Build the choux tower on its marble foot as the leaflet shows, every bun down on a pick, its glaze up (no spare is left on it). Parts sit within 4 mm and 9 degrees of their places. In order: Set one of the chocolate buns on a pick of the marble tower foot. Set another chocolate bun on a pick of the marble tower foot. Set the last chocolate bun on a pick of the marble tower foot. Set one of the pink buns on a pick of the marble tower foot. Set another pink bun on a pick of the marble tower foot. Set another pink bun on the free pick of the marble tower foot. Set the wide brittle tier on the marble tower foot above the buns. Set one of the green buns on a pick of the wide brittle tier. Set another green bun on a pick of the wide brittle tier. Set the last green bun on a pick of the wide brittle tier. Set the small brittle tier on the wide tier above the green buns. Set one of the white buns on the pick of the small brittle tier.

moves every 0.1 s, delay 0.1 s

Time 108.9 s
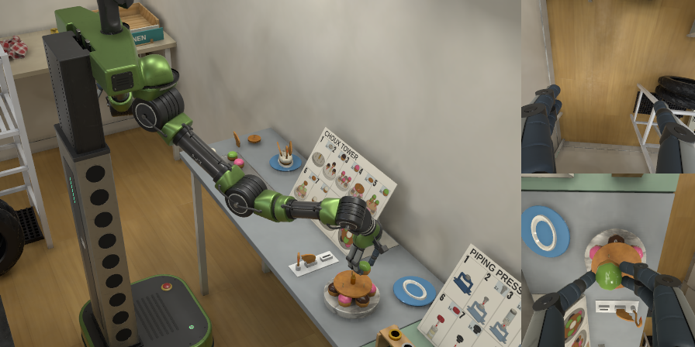C534 R578824612500600500418500443033t500474645i512524647m488525646e491785645 L327847912500600500413500451126t500575645i512426647m488426647e359807837

R504520494
R503525494
R502522496
R500518499
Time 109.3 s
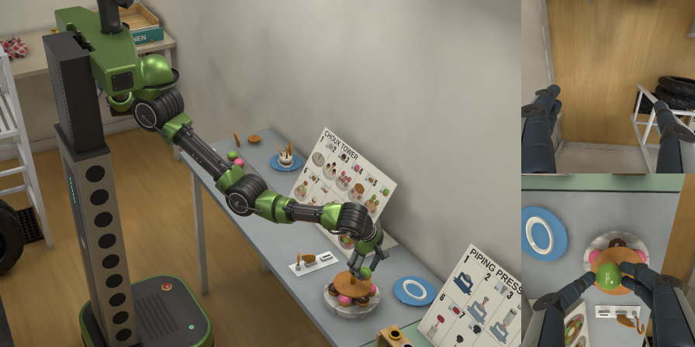C534 R580830611500600501418500443033t500474645i512524647m488525646e492784645 L327847912500600500413500451126t500575645i512426647m488426647e359807838

R499514500
R498511500
R499509500
R499507500
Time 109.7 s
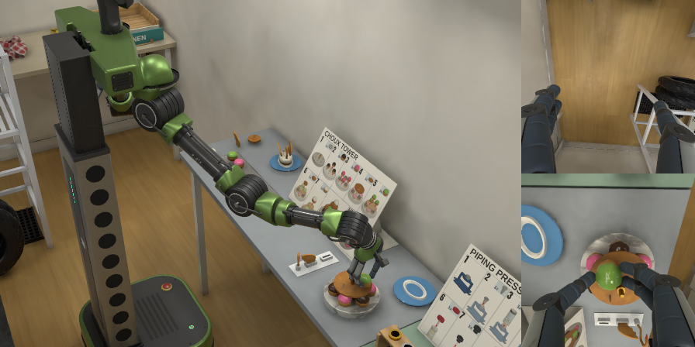C534 R580836611500600500418500443033t500474645i512524647m488525646e491784645 L327847912500600500413500451126t500575645i512426647m488426647e359807838

R499506500
hold
hold
hold
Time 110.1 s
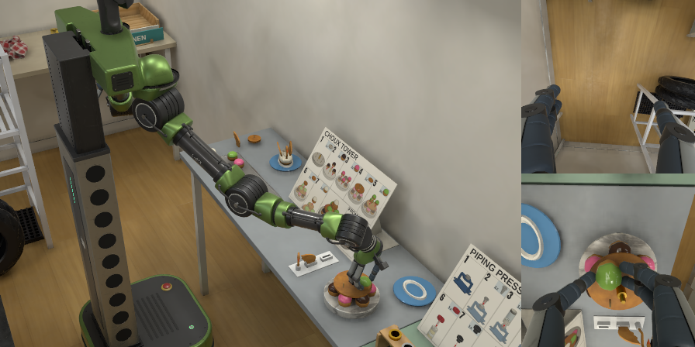C534 R580838611500600500418500443033t500474645i512524646m488525646e491784645 L327847912500600500413500451126t500575645i512426647m488426647e359807837

hold
Rt500501500i500499500m500499500
Rt500499500i500501500m500501500
Rt500498500i500503500m500502500
Rt500496500i500504500m500504500
Rt500496500i500504500m500504500
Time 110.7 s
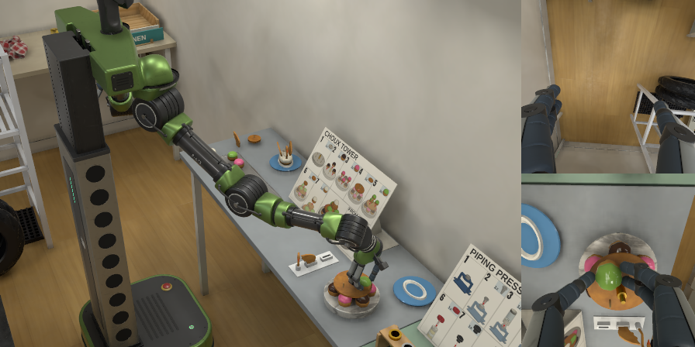C534 R580838611500600500418500443037t500472645i512526647m488527646e491784645 L327847912500600500413500451126t500575645i512426647m488426647e359807837

Ri500504500
hold
R499498499t500499500m500501500
R499489499
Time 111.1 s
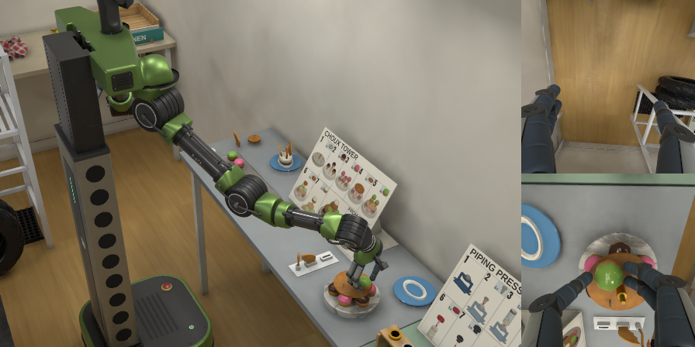C534 R580838611500600500418500443043t500469645i512530647m488530646e491784645 L327847912500600500413500451126t500575645i512426647m488426647e359807837

R497480500
R485476505500498500500
R470479513500495500500
R459484527500492500500
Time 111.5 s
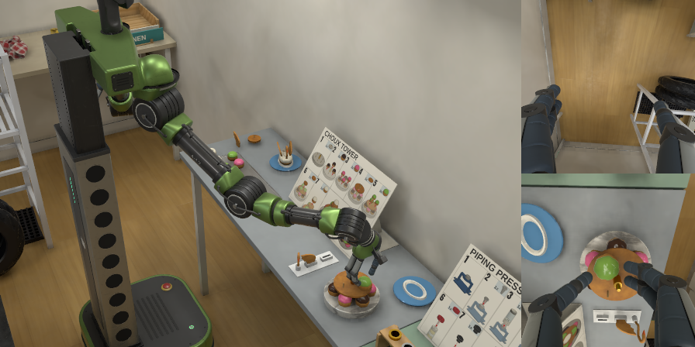C534 R575831612500600500419500441044t500469645i512530647m488530646e488789646 L327847912500600500413500451126t500575645i512426647m488426647e359807837

R456489540500491501500
R458495551500490501500
R462500556500490501500
R464502559501490501500
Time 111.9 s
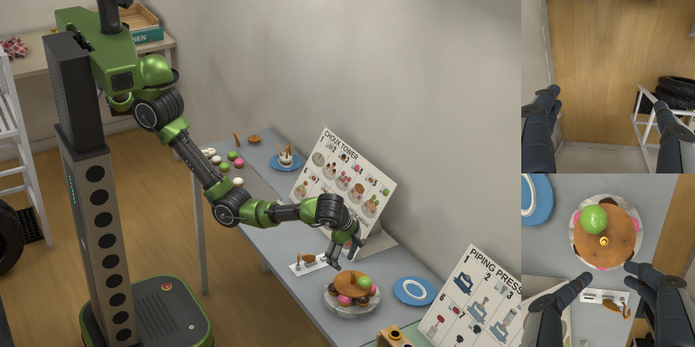C534 R561828628501600499426500432044t500469645i512530647m488530646e477804656 L327847912500600500413500451126t500575645i512426647m488426647e359807837

R465503559501491501500
R465504559501491501500
R466504559501491500500
R466505559501490500500
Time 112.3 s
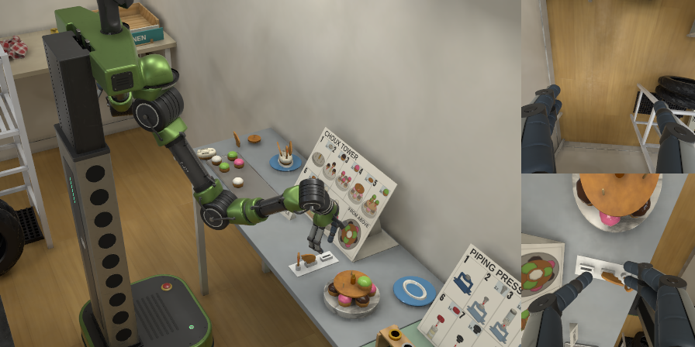C534 R548830649500600499434500425044t500469645i512530647m488530646e467814667 L327847912500600500413500451126t500575645i512426647m488426647e359807837

R466505559501490501500
R467505559501490501500
R467504559501491501500
R467504558501491500500
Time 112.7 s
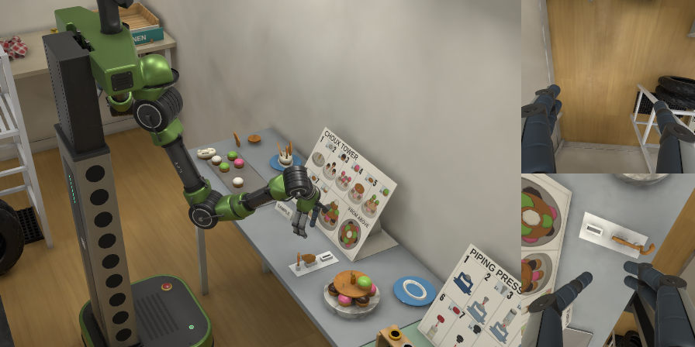C534 R536831670500600500444500417044t500469645i512530647m488530646e455820676 L327847912500600500413500451126t500575645i512426647m488426647e359807837

R466504557501491500500
R466505557500490500500
R466505557500490501500
R466505558501490501500
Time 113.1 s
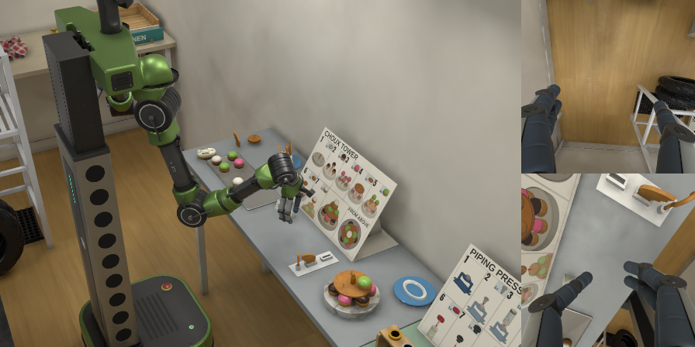C534 R524833691500600499454499411044t500469645i512530647m488530646e444824684 L327847912500600500413500451126t500575645i512426647m488426647e359807837

R467505557501491501500
R467505557501491500500
R467504557501491500500
R466504557501490500500
